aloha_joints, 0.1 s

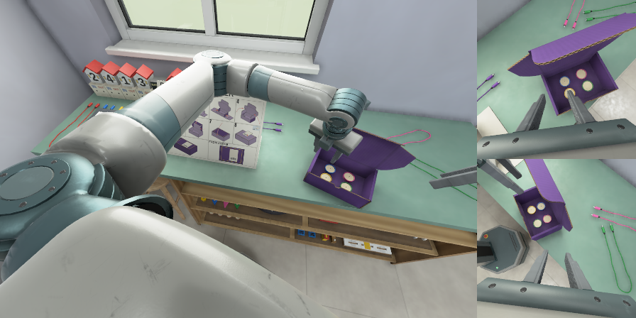R joints 88 60 -87 102 96 -76 -14, 620 -320 1002, 12 27 -96, 83 -55 -5, 43. L joints 81 18 -89 109 61 -85 76, 603 -24 939, 33 -11 -94, -27 -96 2, 56. Torso joints 733. Base. Head 31 54. Camera 119 35 1448, 49 31 -82, 52 -85 0
[1.409, 0.321, -1.547, 1.900, 1.072, -1.481, 1.319, 0.44, 1.538, 1.039, -1.510, 1.787, 1.680, -1.332, -0.247, 0.34, 0.733, 0.000, 0.000, 0.000, 0.549, 0.950]

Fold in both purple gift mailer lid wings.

[1.462, 0.520, -1.508, 1.938, 1.234, -1.326, 0.841, 0.44, 1.496, 0.985, -1.464, 1.684, 1.719, -1.333, -0.419, 0.34, 0.736, 0.000, 0.000, 0.000, 0.549, 0.950]
